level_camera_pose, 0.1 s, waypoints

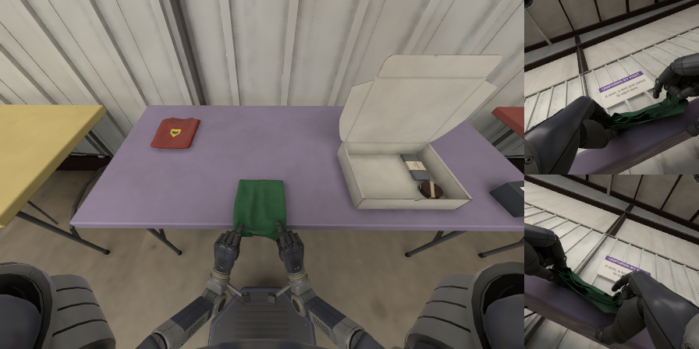R 54 645 250, -34 9 93, 0 -100 9, 49, tips 15 3 124, 15 90 125, 6 44 75, -10 40 67, -22 39 59. L -73 639 251, 35 9 93, -1 100 -9, 0, tips 14 -48 123, 15 -64 127, 7 -45 63, -10 -43 56, -22 -42 51. Base. Camera 642, 0 79 61, 100 0 0
R513661312466509593500400509049t500500500i500500500m500500500r500500500l500500500 L482660313535509593499600491000t500500500i500500500m500500500r500500500l500500500 B500500500

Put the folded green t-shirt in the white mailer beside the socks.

R513661312467509594500400509041t500507500i500494500r500499501 L482660313535509593500600491000t506465478i510547473 B501500500
